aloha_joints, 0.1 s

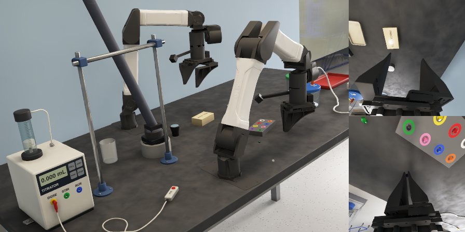R joints 10 29 93 60 90 37, 397 -212 18, -2 0 -100, 46 89 -1, 7. L joints 26 8 89 84 89 28, 286 165 150, -3 1 -100, -3 100 1, 75. Camera -646 -1149 573, 51 80 -32, 82 -57 -11
[0.456, 0.146, 1.561, 1.468, 1.561, 0.484, 1.00, 0.176, 0.498, 1.618, 1.045, 1.565, 0.654, 0.09]

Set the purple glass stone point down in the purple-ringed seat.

[0.456, 0.146, 1.561, 1.468, 1.561, 0.484, 1.00, 0.183, 0.526, 1.511, 1.188, 1.518, 0.639, 0.03]
